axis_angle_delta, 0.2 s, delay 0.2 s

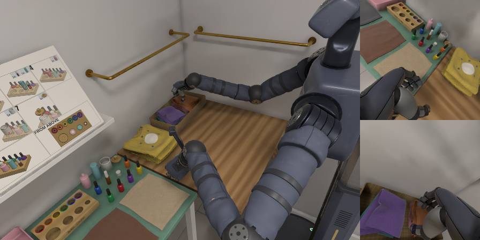R 730 -206 154, 19 -18 -96, 86 -44 25, 44, tips 15 18 125, 21 77 126, 4 77 126, -12 77 122, -27 79 109. L 487 232 153, 24 -74 -63, -57 -63 53, 49, tips 15 -15 124, 21 -79 125, 4 -79 125, -12 -78 122, -27 -81 110. Base. Camera 90 825 858, 44 -69 -58, -87 -48 -8

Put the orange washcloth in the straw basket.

right position: -4.2 1.4 -0.1; rotation: 0.13 -0.87 -0.47 3.2; gripper: 7.9; thumb: 0.0 -1.8 0.0; index: 0.0 1.8 -0.1; middle: 0.0 1.7 -0.1; ring: 0.0 1.7 0.0; little: 0.0 1.6 -0.2
left position: -0.4 0.1 0.2; gripper: 8.0; thumb: 0.0 1.6 0.0; index: 0.0 -1.6 0.0; middle: 0.0 -1.6 0.0; ring: 0.0 -1.7 -0.1; little: 0.0 -1.4 -0.3
base: 0.0 0.0 0.0
